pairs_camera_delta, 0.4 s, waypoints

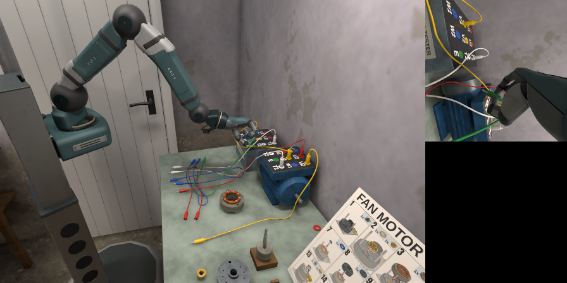R 158 5 939, 59 81 -3, 78 -55 30, 0, tips 18 37 106, 19 58 108, 6 45 63. Base. Camera 657, -3 -87 -49

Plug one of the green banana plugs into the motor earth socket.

position x=+47 y=+6 z=-55 rotation rx=-17.6 ry=-0.2 rz=-4.3 grip=+1 thumb thumb_x=+2 thumb_y=+15 thumb_z=-9 index index_x=+2 index_y=-15 index_z=-9 middle middle_x=+0 middle_y=+0 middle_z=+0 | base forward=+0 left=+0 turn_left=+0.0
